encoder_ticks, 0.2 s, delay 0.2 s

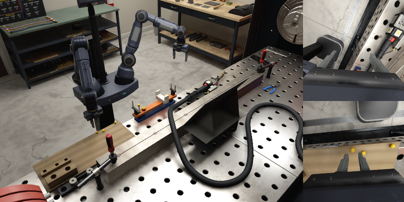R joints -23 32 -48 116 6 36 -23, 353 -305 939, 0 0 -100, 0 100 0, 27. L joints 58 7 16 90 -19 72 -107, 275 529 1101, 0 0 -100, 94 35 0, 92. Torso joints 557. Base. Camera 1516 -765 1988, -63 50 -59, 64 77 -2
1781,2412,1503,3368,2117,2462,1783,27,2705,2123,2233,3071,1834,2868,829,92,557,0,0,2048

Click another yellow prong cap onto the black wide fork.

1803,2429,1520,3370,2125,2439,1774,27,2704,2124,2233,3070,1833,2869,830,92,557,0,0,2048
